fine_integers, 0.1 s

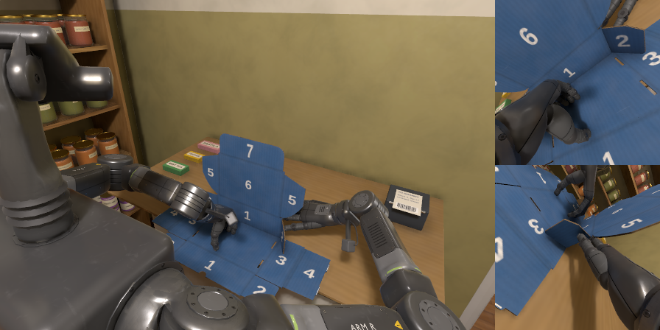R 545 -192 883, 29 25 -92, -14 97 22, 30, tips 56 104 74, 27 145 94, 5 154 102, -17 144 98, -39 120 88. L 402 7 881, 0 -1 -100, -100 1 0, 64, tips 15 -8 124, 22 -85 125, 4 -87 125, -12 -86 122, -27 -88 109. Base. Camera -98 -350 1469, 76 43 -49, 49 -87 1
54530,-19154,88324,-1455,28093,3433,3006,5565,10432,7377,2738,14521,9448,458,15354,10192,-1722,14438,9803,-3916,12042,8845,40249,659,88098,22129,-22289,112,6372,1455,-753,12412,2179,-8520,12542,443,-8732,12492,-1243,-8649,12161,-2750,-8835,10914,0,0,0

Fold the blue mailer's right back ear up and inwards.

54507,-19140,88404,-1452,28099,3448,3089,5485,10510,7309,2838,14621,9348,481,15354,10195,-1720,14452,9788,-3982,12309,8493,39996,731,87027,21967,-22183,-252,6470,1524,-797,12427,2233,-8768,12551,455,-8839,12703,-1247,-8630,12160,-2800,-8812,10943,-5,0,1
